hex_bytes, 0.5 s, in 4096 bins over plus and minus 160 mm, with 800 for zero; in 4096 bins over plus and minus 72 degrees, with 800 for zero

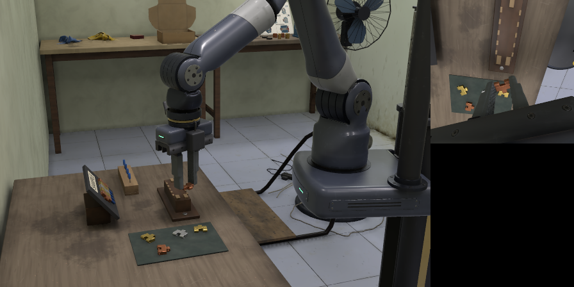R -61 402 962, 0 100 0, 74 0 67, 26. Camera 490, 0 32 95, 100 0 0

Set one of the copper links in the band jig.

A278C9935801808A5ED6C
